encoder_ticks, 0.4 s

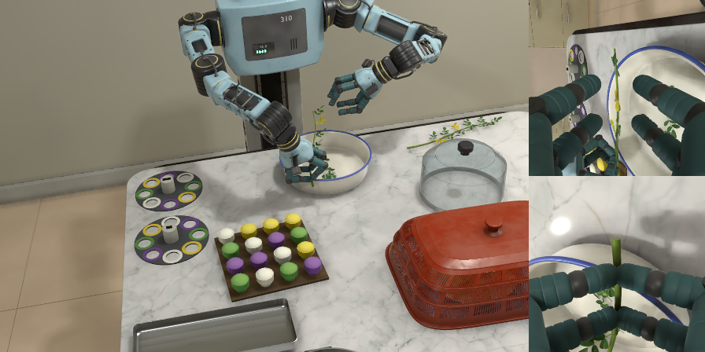R joints 85 3 -84 32 106 -83 127, 607 -14 825, -10 41 -91, -21 -90 -38, 0, tips 19 -6 109, 19 6 109, -19 6 109, -19 -6 109. L joints 56 53 -46 103 122 -82 -51, 427 106 930, -21 -79 -58, -1 59 -81, 24, tips 19 20 131, 19 -20 131, -19 -20 131, -19 21 131. Torso joints 568. Base. Camera 1951 -304 1786, -82 10 -57, 18 98 -9
3016,2087,1098,2414,3255,1107,3498,0,19,-6,109,19,6,109,-19,6,109,-19,-6,109,2680,2655,1524,3225,3434,1114,1462,24,19,20,131,19,-20,131,-19,-20,131,-19,21,131,568,0,0,2048

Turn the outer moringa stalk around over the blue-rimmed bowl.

3004,2072,1098,2388,3250,1115,3482,0,19,1,104,19,-5,100,-19,-4,102,-19,4,101,2666,2610,1492,3221,3391,1138,1468,21,19,19,131,19,-18,131,-19,-19,131,-19,19,130,568,0,0,2048
